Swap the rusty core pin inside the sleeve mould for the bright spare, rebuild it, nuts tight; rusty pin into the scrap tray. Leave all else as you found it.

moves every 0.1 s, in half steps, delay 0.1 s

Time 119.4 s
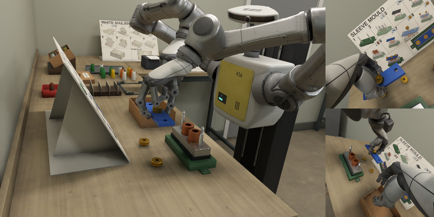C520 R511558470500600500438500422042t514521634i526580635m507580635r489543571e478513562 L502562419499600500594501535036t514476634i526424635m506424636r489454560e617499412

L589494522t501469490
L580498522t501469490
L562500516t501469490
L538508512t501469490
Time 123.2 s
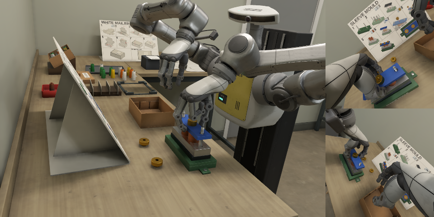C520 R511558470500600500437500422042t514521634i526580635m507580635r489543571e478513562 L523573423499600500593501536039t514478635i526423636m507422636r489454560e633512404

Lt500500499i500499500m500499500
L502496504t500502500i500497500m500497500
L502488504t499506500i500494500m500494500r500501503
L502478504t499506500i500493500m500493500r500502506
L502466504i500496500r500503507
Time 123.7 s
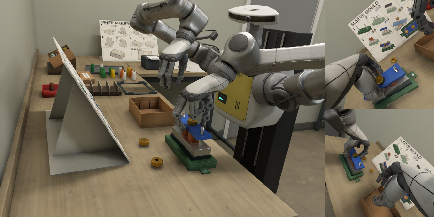C520 R511558470500600500438500422042t514521634i526580635m507580635r489543571e478513562 L524571423499600501593501536051t513483634i526416636m507416636r489455563e633512404

L501458502t500501500r500501506
L501462502r500500505
L502472504
L501484502r500500502
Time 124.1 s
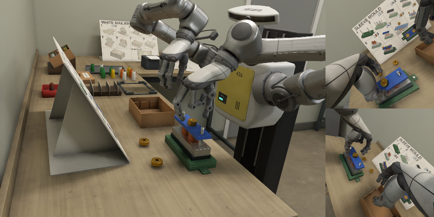C520 R511558470500600500437500422042t514521634i526580635m507580635r489543571e478513562 L524563423499600501593501536054t513485634i526415636m507414636r489456570e634511405

L501494502
L502498504500500500500
L502498504
hold
Lt500502501i499496501m500505498
Lt498510501i496487501m499523486
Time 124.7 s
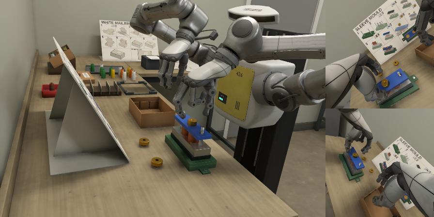C520 R511558470500600500437500422042t514521634i526580635m507580635r489543571e478513562 L524563423499600501593501536054t513485634i526415636m507414636r489456571e634510405

Lt497519500i494479500m499536466
Lt496521498i493479498m500530457
Lt498515498i494487498m501514466
Lm501501482
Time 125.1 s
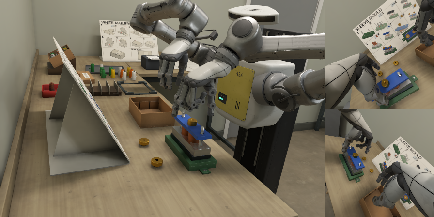C520 R511558470500600500437500422042t514521634i526580635m507580635r489543571e478513562 L524563423499600501593501536065t510503635i520392636m506450601r489456571e634510405

Lm501500491
hold
hold
Rt499497501i499505501m500495498
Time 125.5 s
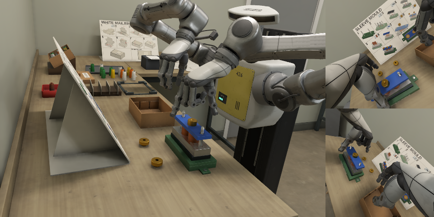C520 R511558470500600500437500422042t514521634i526580635m507580635r489543571e478513562 L524563423499600501593501536073t509510633i516389635m507453581r489456571e634510405

Rt498487502i497515502m499482487
Rt496477501i494525501m499469465
Rt496474498i494525498m500475456
Rt497482497i494515497m501489464
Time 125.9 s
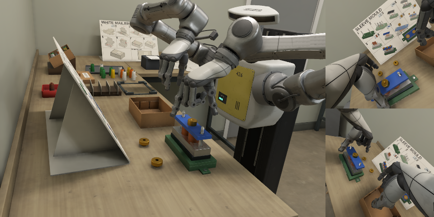C520 R511558470500600500437500422058t511503636i521603637m505552608r489543571e478513562 L524563423499600501593501536073t509510633i516389635m507453581r489456571e634510405

Rm501497485
Rm501499494
Rm500500496
R500498500t500502500i499499500 L499498503t501497501i500502501
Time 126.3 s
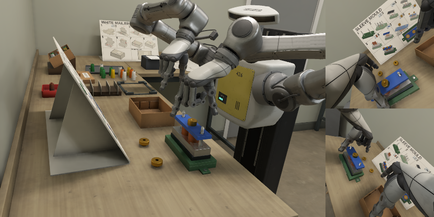C520 R511558470500600500437500422072t509490633i516610635m507546583r489543571e478513562 L524563423499600501593501536073t509510633i516389635m507453581r489456571e634510405

R495498489t501506501i500495501 L494498496500506500500t501493501i500505501
R487498475t501509500i500493500 L485498487500512500500t502490501i500509501
R476500456t501510500i500493499 L472498475500518500500t502490500i500510500
R467500436t502510500 L459498468500526500500t502491499i500510499
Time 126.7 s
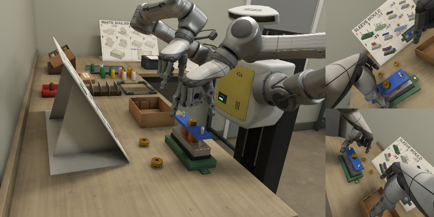C520 R508557466500600500437500422060t510498634i516601637m506547580r489543571e479514559 L521563421499600501595500530059t510501634i516397636m507453581r489456571e632509406

R459498422t502510500i500494499 L453498462498532501500t502491500i500509500
R456498415t502510500i500492500 L449498459498534501500t502491500i500509500
R455498413t502510500i500490500 L449498459498534501500t502490500i500510500e446492502
R456500415t502511500i500490500 L452498460498534501500t502490500i500511500
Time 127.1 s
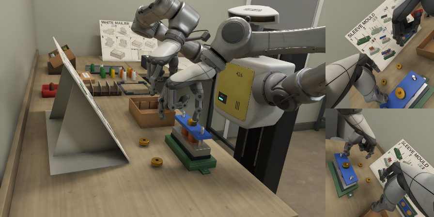C520 R501558450501600501438501422045t512509634i516594635m506547580r489543571e482517550 L512563413500600501600500509044t512491634i516408636m507453581r489456571e625506407

R463510427496502502500t502511500i500490500 L459510466498528501500t502490500i500510500
R472522442t500499500i500499500 L467522475499520503500t501492500i500505500
R483536466t500502500i501495500m500500499r500500499 L481536487501512502500t499502500i500503500m500500499
R492546486t499496500i500499500m500501500r500500501 L494546496500506500500t500492499i501513498m500500497r500500498
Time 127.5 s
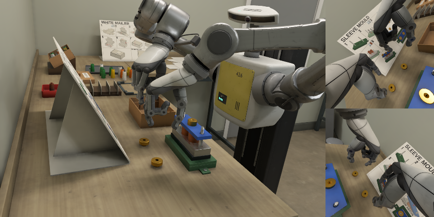C520 R492561433501600501437501422031t513518634i516584635m506547580r489543571e487523536 L501567405500600500599500487025t514478634i517421636m507453581r489456571e613507406

R497550497t500502500i500495500m500500501 L500542500t500501500i500501500m499500500r500500501
R500550500t500503500m500500501r500500501 L501532502t500499500i499500500m500500501r500500501
R503544501t501504500 L502518504t500501501i499494501
R503534503t501504500 Lt500499500
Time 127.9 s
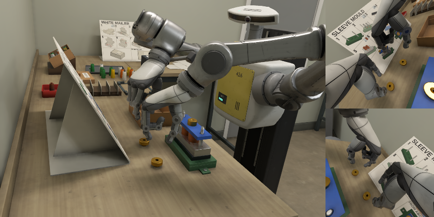C520 R491571431500600500437500422028t513520634i517580635m506547580r489543572e485527536 L501575404501600500599499485022t514477634i517425635m507453580r489456571e612508406

R502516504t500505499i500494499m500500499r500500499 L502498504i500498500
Rt500499500i500499500m500501500
Rt500501500i500499500m500501500
Rt500499501i500502501m500500501
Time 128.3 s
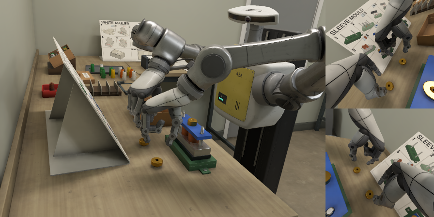C520 R491576431500600500437500422023t514523634i517577635m506547580r489543571e484529536 L501576404500600500599500486023t514476634i516422635m507453580r489456572e612508406

Ri499501500
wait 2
R502510504 L501508502
R503522503 L501522502
R503538501 L502538504
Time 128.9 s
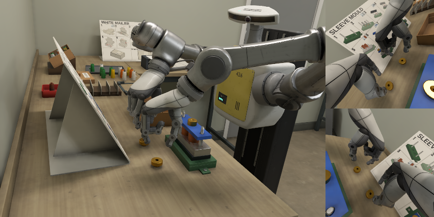C520 R491578431500600500437500423023t514523634i516578635m507547580r489543571e484529536 L501578404500600500599500486023t514476634i516422635m507453580r489456572e611508405

R501548502 L502548504
R501544502 L501546502
R502536504t500502500i500499500 L501534502t500499500i500502500
R502526504t501506500i500495500 L503526503t501496500i500505500
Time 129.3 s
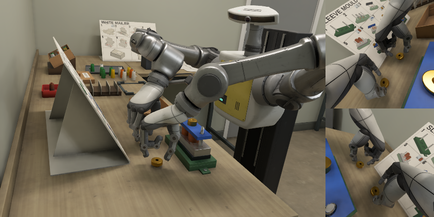C520 R491588431500600500437500422023t514523634i516578635m507547581r489543571e483534536 L501588404501600500599499485023t514476634i516422635m507453580r489456572e609510405

R502518504 L504518505i500505500
Rt501505500i500495500 L502508504499502503500t501496500i500505500
Rt501504500i500495500 Lt501497500i500505500
R501498502t501504500i500495500 L501498502500500500500t501497500i500505500
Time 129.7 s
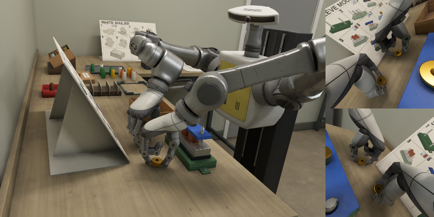C520 R491591431500600500437500422014t515530634i516573636m507547580r489543571e482536536 L501591404500600500599500485015t515472634i517428636m507453580r489456572e609510404

Rt500499500i500495500 Lt500497500i500505500
Rt500503499i500497499m500500499 Lt500498500i500504499
Rt501508498i501493498m500500497r500500498 L502498504t500494499i501507498m500500498r500500498
Rt501513497i501490497m500500496r500500497 Lt501489497i502511496m500500496r500500497
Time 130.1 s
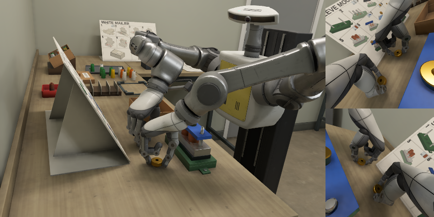C520 R491591431500600500437500422013t515530634i516570636m507547580r489543571e483536536 L501591404500600500599500485013t515471634i516430636m507453580r489456571e608510404

Rt501512497r500500497 Lt501489497r500500497
R502496504t501512497i501489497m500500497r500500497 L502494504t501488497i501511497m500500497r500500497
R501484502t501512497i502489497m500500497r500500497 L502484504t501488497m500500497r500500497
R501468502t501512497m500500497r500500497 L501468502t501488497m500500497r500500497
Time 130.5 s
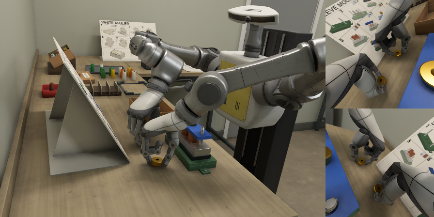C520 R491590431500600500437500422011t515531634i516570635m507547575r489543566e483536536 L501590404500600500599500485012t515470634i516431635m507453575r489456567e609510405

R502446504t501512497m500500497r500501497 L501446502t501488497m500500497r500500497
R502426504t501512497m500500497r500501497 L502426504t501488497i502512497m500500497r500499497
R502412504t501512497m500500497r500501497 L502410504t501489498m500500497r500499497
R503406503t501512497m500500497r500501498 L504404505t501489498m500500497r500499497
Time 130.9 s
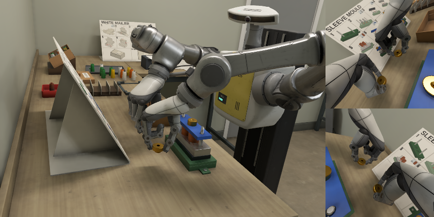C520 R491578431500600500437500422011t515531634i517570635m507547571r489544563e484531536 L501578404500600500599500485012t515470634i516431635m507453572r489456563e611509405

R516412506t501512497m500501497r500501498 L514412507t501488497m500500497r500499498
R531426510t501512497r500501499 L531426510t501488497m500499498
R554450513t501512497r500502499 L555448515t501488497r500499499
R575470517t501512497m500501499 L576470519t501488497m500499499
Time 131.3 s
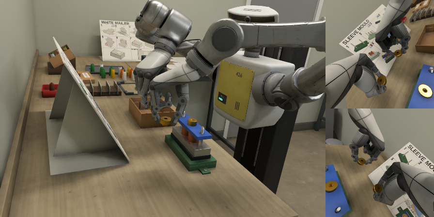C520 R498560433500600499437500422012t515531634i517570635m507548568r489546560e488519536 L508560406499600500599501485012t515470634i517431636m507452568r489454561e620507406

R586486521t501512497e515486489 L588488520t501488497
R584494522t501512497 L586498521t501488497
R566504517t501512497 L567504518t501488497
R548510514t501512497 L549510516t501488497
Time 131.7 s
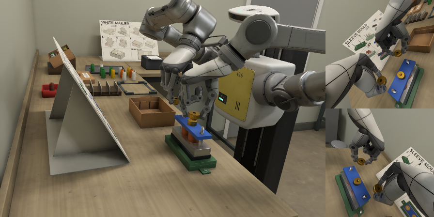C520 R513559436499600499437499422012t515531634i517570635m507549567r489547560e491516535 L523559409499600500599501485013t515470634i517431636m507451568r489454560e634515403

R526516508t501512497 L526518510t501488497
R509518505t501512497 L511520506t501488497
R502512504t501512497 L503512503t501488497
Rt501512497 Lt501488497
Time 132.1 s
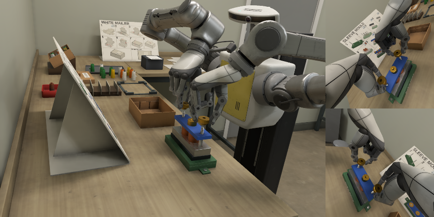C520 R518563437500600500437500423012t515531634i517570635m507549567r489547560e492516534 L528562410500600500599500485013t515470634i517431636m507451568r489454560e640521401

Rt501512497 Lt501488497
Rt501512497 Lt501488497
Rt501512497 L502498504t501488497
Rt501512497 Lt501488497
R502498504t501512497 Lt501488497
Rt501512497 Lt501488497
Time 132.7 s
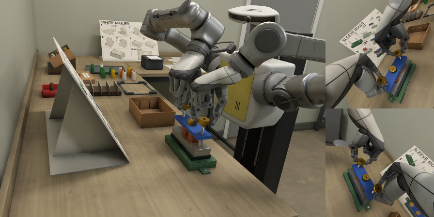C520 R518563437500600500437500422012t515531634i517570635m507549567r489547560e492516534 L528563410500600500599500485013t515470634i517431636m507451568r489454560e641521401

Rt501512497 Lt501488497
R501504502t501512497 L501502502t501488497
R501510502t501512497 L500508500t501488497
R502512504 L501512502t501488497
R502510504 L502512504t500488497
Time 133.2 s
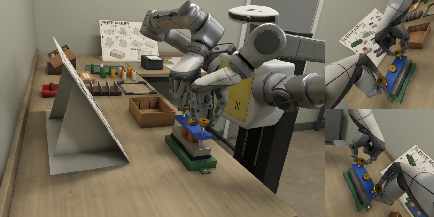C520 R518564437500600500437500422012t515531634i517570635m507549567r489547560e491517534 L528564410500600500599500485013t515470634i517431636m507451568r489454560e640521401

Lt500488497
Lt500488497
Lt500488497
Lt500488497
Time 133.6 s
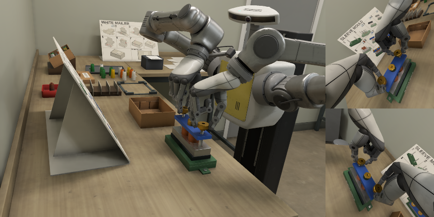C520 R518566437500600500437500422012t515531634i517570635m507549567r489547560e491518534 L528566410500600500599500485013t515470634i517431636m507451568r489454560e641521401

L501498502t500488497
R499500503 L501500502t500488497
R499504503t501509498i501492498 L501502502t500491498i501509498
R502506504t500503499i500497499 L500504504t500497499i500503499
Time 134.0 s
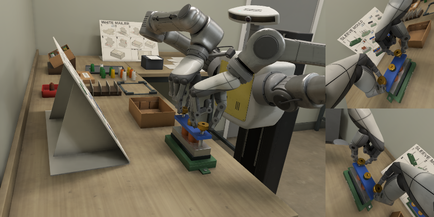C520 R518566437500600500437500422012t515531634i517570635m507549567r489547560e491518534 L528566410500600500599500485013t515470634i517431636m507451568r489454560e641521401

R502504504t500499500i500501500 L500504504t500501500i500500499
Li500499500
Ri500501500
Rt500499500i500501500 Lt500501500i500499500
Rt499497500i500503500 L503498501t499503500i500498500
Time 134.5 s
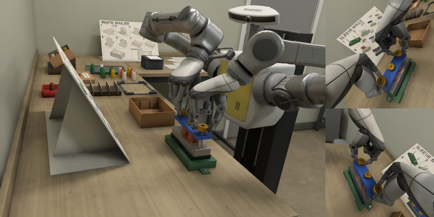C520 R518567437500600500437500422015t515529634i517572635m507549567r489547560e491518534 L528567410500600500599500485015t515472634i516429636m507451568r489454560e641521401

R502500505t499493500i500506500m500499504r500498503 L505500502t499507500i500493500m500501503r500501503
R506502513t499491500i500509500m500498507r500497507 L512500503t499508500i500490500m500501506r500502506
R508500534t499492500i500508500m500498508r500497507 L532498514t499507500i500491500m499500506r500503507
R510498552m500499507r500499506 L548498525t499503500m499500507r500501506
